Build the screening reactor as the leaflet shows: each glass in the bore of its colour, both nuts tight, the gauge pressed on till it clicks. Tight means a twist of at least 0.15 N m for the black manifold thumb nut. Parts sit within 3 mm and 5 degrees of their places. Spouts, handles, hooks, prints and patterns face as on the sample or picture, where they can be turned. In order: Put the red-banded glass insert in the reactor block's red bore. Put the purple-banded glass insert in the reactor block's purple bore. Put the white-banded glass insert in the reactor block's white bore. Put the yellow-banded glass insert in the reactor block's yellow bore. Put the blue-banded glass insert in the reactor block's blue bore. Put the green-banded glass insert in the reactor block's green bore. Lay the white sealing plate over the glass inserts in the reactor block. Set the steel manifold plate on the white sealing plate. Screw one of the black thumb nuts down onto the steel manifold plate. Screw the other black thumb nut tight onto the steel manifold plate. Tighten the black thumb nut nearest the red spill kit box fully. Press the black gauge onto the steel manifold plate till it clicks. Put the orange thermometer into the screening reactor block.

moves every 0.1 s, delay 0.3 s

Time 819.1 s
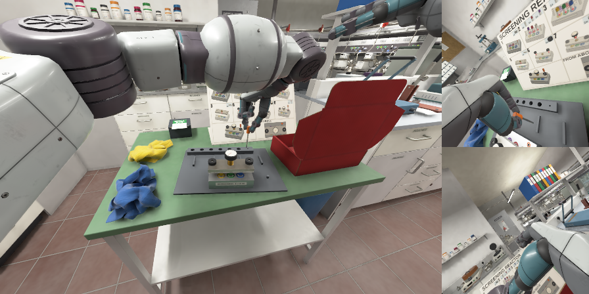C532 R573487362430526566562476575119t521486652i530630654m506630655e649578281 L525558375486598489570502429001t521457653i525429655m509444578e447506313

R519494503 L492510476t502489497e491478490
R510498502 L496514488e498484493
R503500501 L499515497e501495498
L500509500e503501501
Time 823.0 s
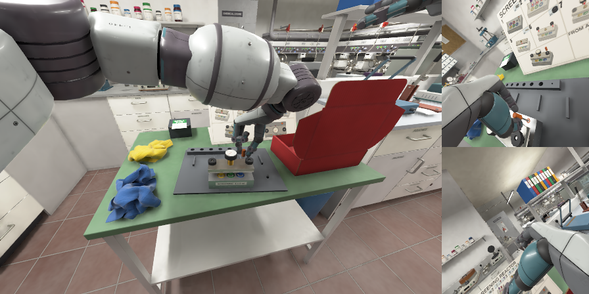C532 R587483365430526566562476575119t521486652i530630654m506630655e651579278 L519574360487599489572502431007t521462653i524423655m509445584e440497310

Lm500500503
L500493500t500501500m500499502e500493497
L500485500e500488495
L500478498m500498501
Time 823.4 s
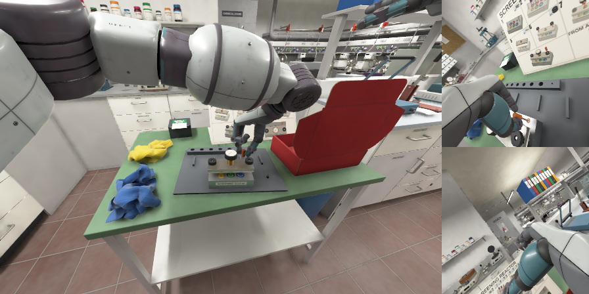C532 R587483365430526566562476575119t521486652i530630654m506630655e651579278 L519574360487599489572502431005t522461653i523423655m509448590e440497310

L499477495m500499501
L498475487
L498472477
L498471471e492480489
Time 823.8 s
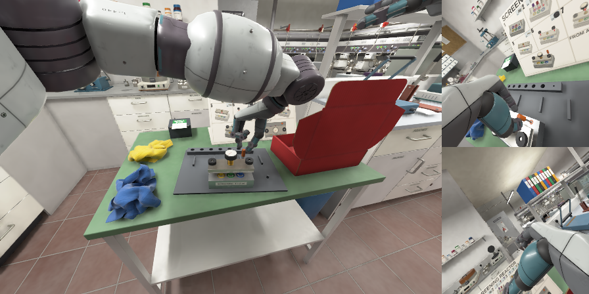C532 R587483365430526566562476575119t521486652i530630654m506630655e651579278 L519568360487599489572502431007t521462653i523423655m509446592e440494309

L498472470e492479488
L497477475
L498483482
L499492490
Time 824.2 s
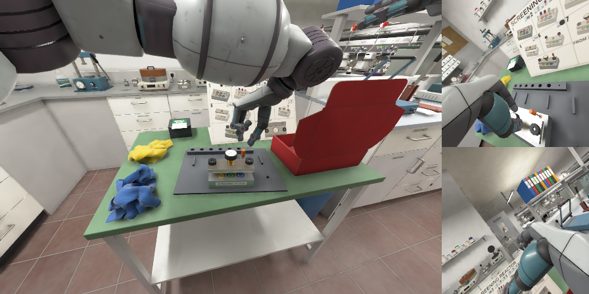C532 R587483365430526566562476575119t521486652i530630654m506630655e651579278 L518556351487599489572502431007t521462653i523423655m509446593e437487305

hold
hold
hold
hold
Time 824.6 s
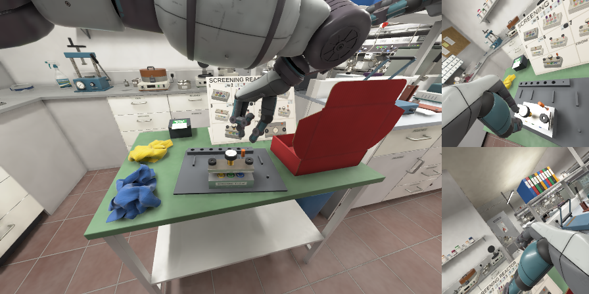C532 R587483365430526566562476575119t521486652i530630654m506630655e651579278 L517549343487599490572502431007t521462653i523423655m509446593e434482302

hold
hold
hold
hold
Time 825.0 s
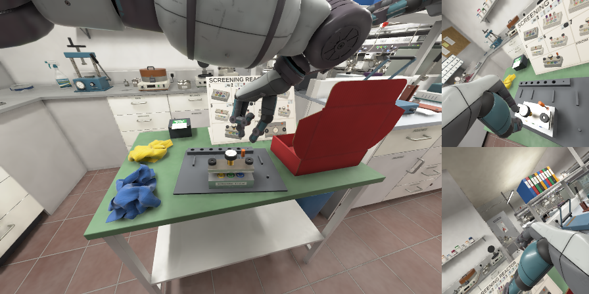C532 R587483365430526566562476575119t521486652i530630654m506630655e651579278 L517549343487599489572502431007t521462653i523423655m509446593e434482302

hold
hold
hold
hold
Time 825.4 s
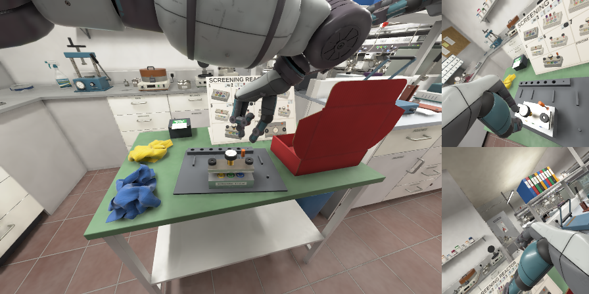C532 R587483365430526566562476575119t521486652i530630654m506630655e651579278 L517549343487599489572502431007t521462653i523423655m509446593e434482302

hold
hold
hold
hold
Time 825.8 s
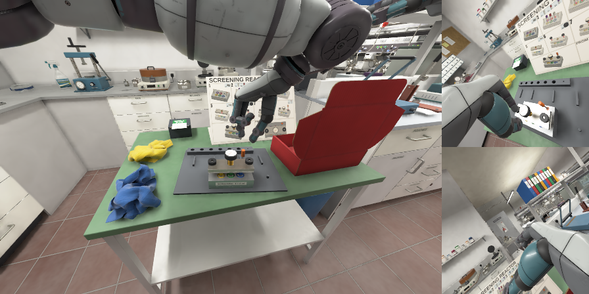C532 R587483365430526566562476575119t521486652i530630654m506630655e651579278 L517549343487599489572502431007t521462653i523423655m509446593e434482302

done
